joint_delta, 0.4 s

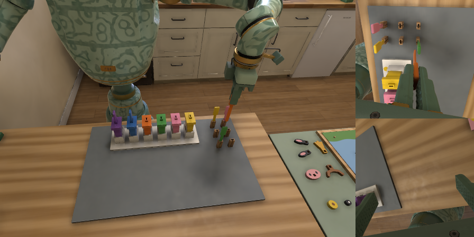R joints 26 38 0 122 118 -138 90, 427 -278 246, 30 37 -88, 0 -92 -39, 110. L joints 75 79 -70 107 126 -114 149, 394 440 243, -1 -1 -100, 100 -9 -1, 6. Torso joints 424. Base. Camera 850 251 626, -69 4 -72, 1 100 4

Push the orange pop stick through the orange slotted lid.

L510393498634518450424494 B500500500
